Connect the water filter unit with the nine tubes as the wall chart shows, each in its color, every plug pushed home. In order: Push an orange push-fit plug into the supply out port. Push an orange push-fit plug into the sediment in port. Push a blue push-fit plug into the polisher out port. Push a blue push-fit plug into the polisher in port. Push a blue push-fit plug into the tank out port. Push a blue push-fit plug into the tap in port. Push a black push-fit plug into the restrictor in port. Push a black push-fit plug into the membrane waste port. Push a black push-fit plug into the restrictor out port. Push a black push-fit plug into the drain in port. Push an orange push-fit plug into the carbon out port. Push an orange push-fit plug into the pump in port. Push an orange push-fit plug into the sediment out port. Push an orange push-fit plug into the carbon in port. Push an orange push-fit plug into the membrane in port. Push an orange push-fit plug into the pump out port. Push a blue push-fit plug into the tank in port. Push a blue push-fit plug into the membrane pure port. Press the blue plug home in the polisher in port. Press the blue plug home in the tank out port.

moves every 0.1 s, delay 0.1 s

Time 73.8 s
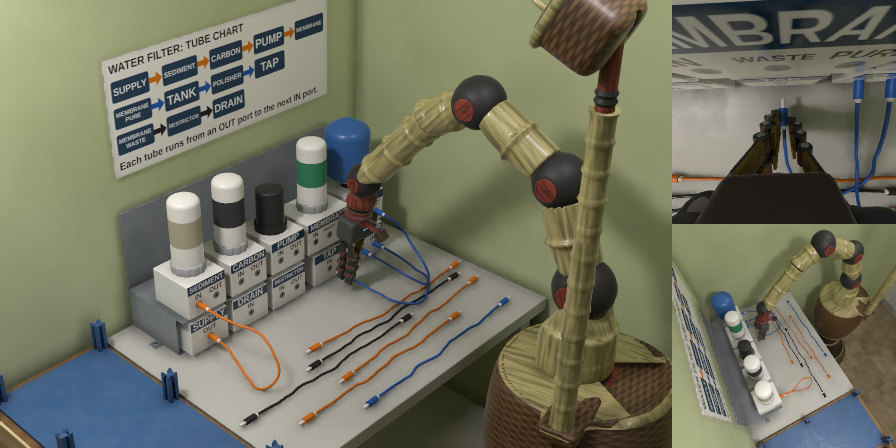C530 R509842786487599511569500573012e574703725

hold
hold
hold
R496497504
R492496508501500500500
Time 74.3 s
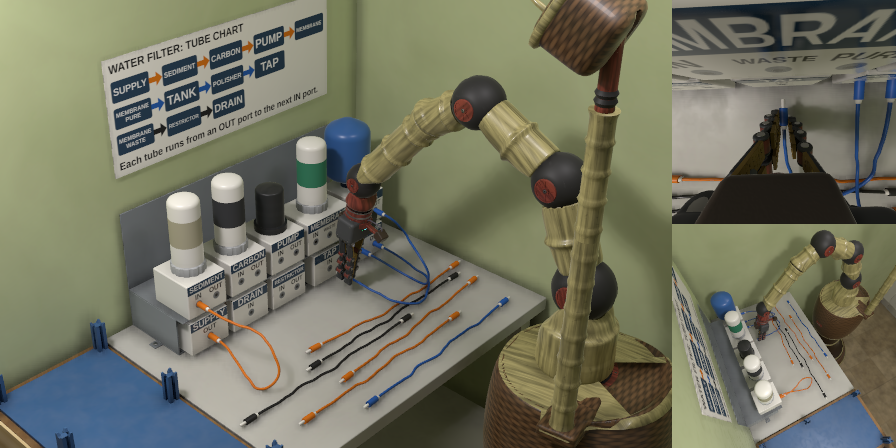C530 R508842787487599511568500573012e574703725

R490496509
R492497507
R493497507
R493497507501500501500
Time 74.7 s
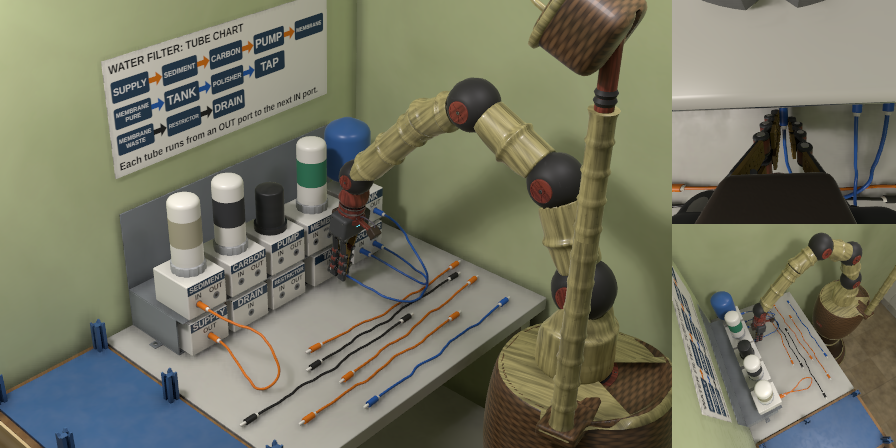C530 R504842790488599512568500573012e572705727

R491497509502500503500
R488496511504500504500
R485494514504500505500
R484493516504500505500
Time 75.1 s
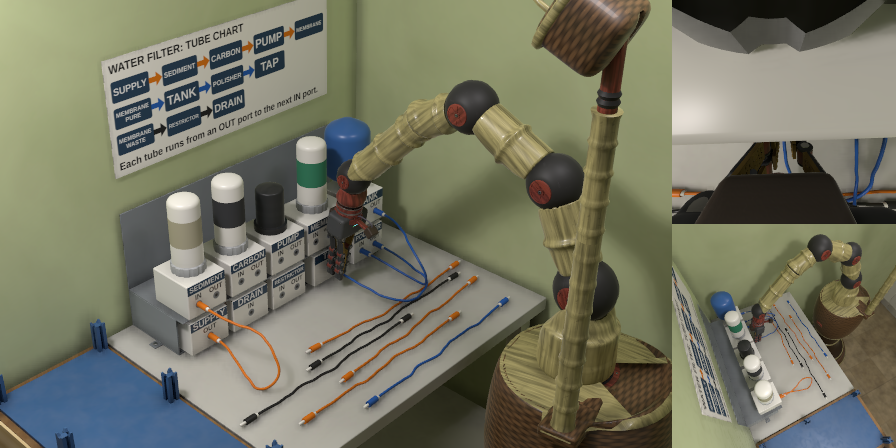C530 R503842791487598513569499573012e571706728

R484492516504500505500
R485492515
R491493509503500503500
R499495502501500502500
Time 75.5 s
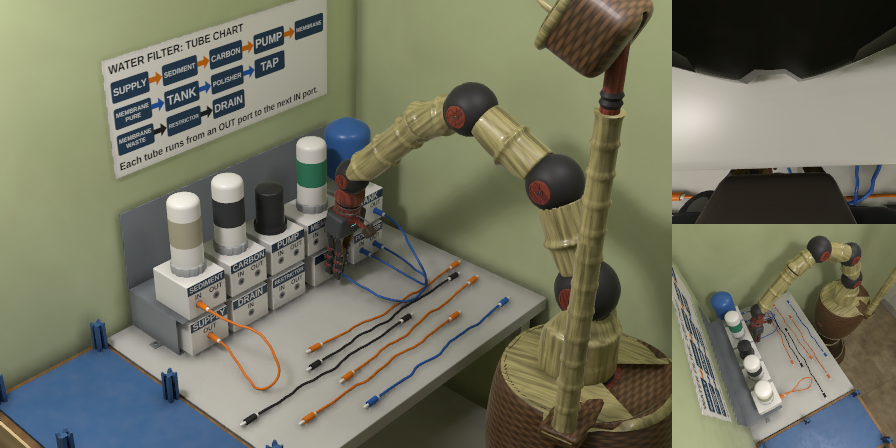C530 R501842793487598513568500573012e569708729

R503496498501500501500
R506497495500500500500
R506497495
R506497495
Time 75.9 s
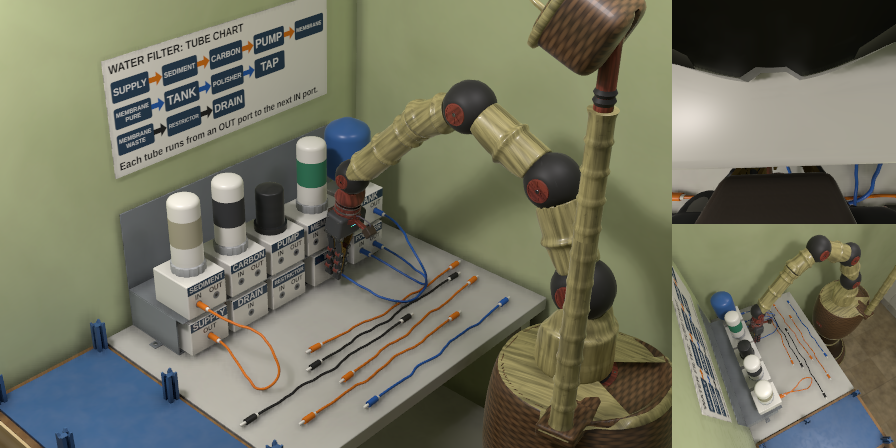C530 R501842793487598513568500573012e571706728

hold
hold
R506497495499500499510
R506497495499500499508
hold
